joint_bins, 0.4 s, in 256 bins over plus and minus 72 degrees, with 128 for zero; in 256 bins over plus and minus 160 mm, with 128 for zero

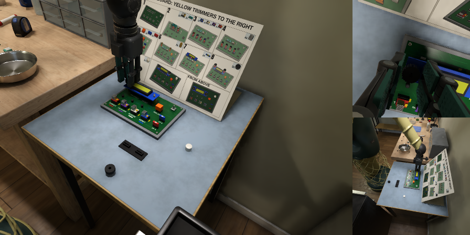R joints 137 -15 6 96 12 -40 167, 769 -36 71, 0 1 -100, 32 -95 -1, 29. Torso joints 554. Base. Camera 474 -584 494, 50 52 -70, 77 -63 9

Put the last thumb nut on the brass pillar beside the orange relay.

136 133 127 141 127 132 123 65 128 128 128 128
